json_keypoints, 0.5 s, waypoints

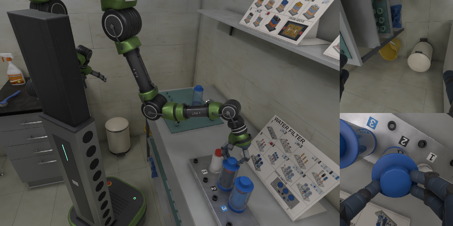R 107 -758 215, -3 4 -100, 19 98 3, 38, tips 0 -29 145, 12 26 146, -12 26 146. L 300 254 237, 41 -17 -90, -51 78 -37, 126, tips 0 75 145, 12 -74 147, -12 -74 147. Base. Camera -602 -806 883, 74 38 -56, 48 -88 4
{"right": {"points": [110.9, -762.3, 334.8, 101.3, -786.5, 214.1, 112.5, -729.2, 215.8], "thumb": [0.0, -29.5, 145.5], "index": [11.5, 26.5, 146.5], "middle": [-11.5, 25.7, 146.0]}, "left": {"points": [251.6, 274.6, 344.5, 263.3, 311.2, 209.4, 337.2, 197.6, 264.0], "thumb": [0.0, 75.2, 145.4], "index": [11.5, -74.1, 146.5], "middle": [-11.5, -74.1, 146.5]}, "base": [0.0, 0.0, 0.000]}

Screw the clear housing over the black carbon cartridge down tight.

{"right": {"points": [104.6, -763.6, 333.6, 87.8, -762.8, 213.2, 126.4, -753.9, 214.3], "thumb": [0.0, -8.0, 138.3], "index": [11.5, 11.4, 142.0], "middle": [-11.5, 13.0, 141.9]}, "left": {"points": [251.5, 274.2, 344.6, 263.2, 310.8, 209.5, 337.1, 197.2, 264.1]}, "base": [-0.1, 0.0, 0.000]}
